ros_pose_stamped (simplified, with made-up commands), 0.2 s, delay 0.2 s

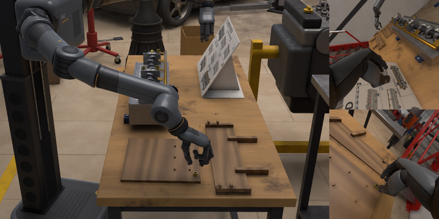R 731 -431 69, 0 0 -100, 95 30 0, 20, tips 16 28 124, 25 65 125, 6 65 125, -13 40 66. L 621 340 235, 1 0 -100, -27 96 0, 20, tips 17 -29 123, 25 -65 125, 6 -65 124, -13 -40 67. Base. Camera 927 -1641 865, -21 87 -45, 97 24 0
right_pose: {position: {x: 0.7311, y: -0.4310, z: 0.0691}, orientation: {x: -0.591, y: -0.807, z: 0.001, w: 0.002}}
right_gripper: {position: 0.0204}
right_thumb: {thumb_x: 0.0164, thumb_y: 0.0284, thumb_z: 0.1239}
right_index: {index_x: 0.0252, index_y: 0.0653, index_z: 0.1247}
right_middle: {middle_x: 0.0056, middle_y: 0.0653, middle_z: 0.1245}
right_ring: {ring_x: -0.0131, ring_y: 0.0402, ring_z: 0.0662}
left_pose: {position: {x: 0.6207, y: 0.3401, z: 0.2348}, orientation: {x: -0.134, y: 0.991, z: 0.001, w: 0.004}}
left_gripper: {position: 0.0201}
left_thumb: {thumb_x: 0.0170, thumb_y: -0.0286, thumb_z: 0.1232}
left_index: {index_x: 0.0252, index_y: -0.0654, index_z: 0.1248}
left_middle: {middle_x: 0.0056, middle_y: -0.0650, middle_z: 0.1244}
left_ring: {ring_x: -0.0131, ring_y: -0.0402, ring_z: 0.0666}
base: {forward: 0.0000, left: 0.0000, turn_left: 0.000}

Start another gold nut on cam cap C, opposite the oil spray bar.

right_pose: {position: {x: 0.7308, y: -0.4308, z: 0.0605}, orientation: {x: -0.762, y: -0.648, z: 0.003, w: 0.003}}
right_gripper: {position: 0.0206}
right_thumb: {thumb_x: 0.0165, thumb_y: 0.0284, thumb_z: 0.1239}
right_index: {index_x: 0.0248, index_y: 0.0647, index_z: 0.1248}
right_ring: {ring_x: -0.0132, ring_y: 0.0402, ring_z: 0.0663}
left_pose: {position: {x: 0.6202, y: 0.3402, z: 0.2351}, orientation: {x: -0.134, y: 0.991, z: 0.001, w: 0.004}}
left_gripper: {position: 0.0204}
left_thumb: {thumb_x: 0.0171, thumb_y: -0.0288, thumb_z: 0.1233}
left_index: {index_x: 0.0251, index_y: -0.0647, index_z: 0.1242}
left_middle: {middle_x: 0.0056, middle_y: -0.0644, middle_z: 0.1240}
left_ring: {ring_x: -0.0133, ring_y: -0.0401, ring_z: 0.0660}
